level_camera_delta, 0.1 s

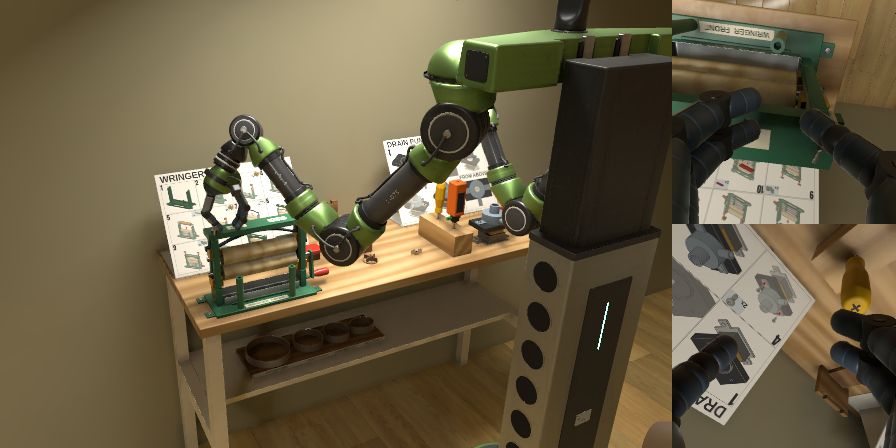R 374 556 1851, -19 93 33, -20 29 -94, 60, tips 0 -39 145, 12 38 146, -12 38 147. L -259 601 1367, 3 100 3, -88 4 -48, 25, tips 0 19 144, 12 -23 147, -12 -23 147. Base. Camera 840, 0 40 92, 100 -1 0

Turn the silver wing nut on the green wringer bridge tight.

R498501501500500500501t500499500i500500500m500500500 L477502499500499500503t500504501i500500500m500500500 B500500500
